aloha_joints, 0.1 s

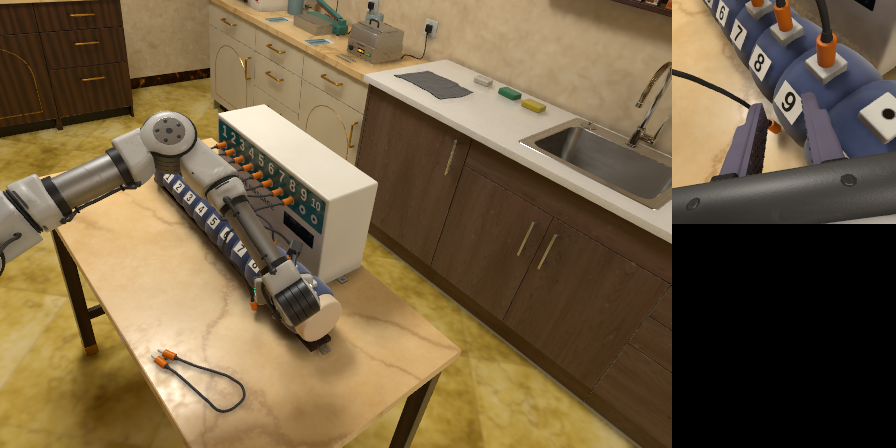R joints -6 109 119 99 -79 -110 29, 734 -136 956, 36 76 -54, 91 -42 0, 29. Torso joints 670. Base. Camera 267 -742 1687, 58 56 -59, 75 -64 13
[-0.104, 1.898, 2.074, 1.732, -1.376, -1.925, 0.498, 0.27, 0.670, 0.000, 0.000, 0.000]

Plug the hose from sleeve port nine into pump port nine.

[-0.192, 1.923, 2.115, 2.056, -1.235, -1.846, 0.417, 0.27, 0.671, 0.000, 0.000, 0.000]
